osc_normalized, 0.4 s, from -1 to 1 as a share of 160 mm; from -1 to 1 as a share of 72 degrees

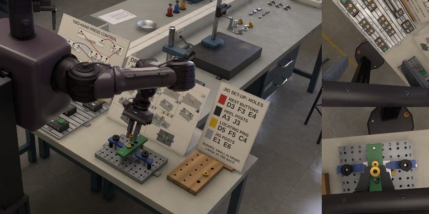R 369 -211 128, -34 3 -94, 9 100 0, 19. L 366 250 454, 0 0 -100, 64 -77 0, 110. Base. Camera -858 -992 1274, 73 39 -57, 52 -85 8

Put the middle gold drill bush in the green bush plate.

[0.033, -0.003, -0.066, -0.001, 0.022, 0.000, 0.82, 0.005, 0.001, -0.002, 0.000, 0.000, 0.000, -1.00, 0.000, 0.000, 0.000]
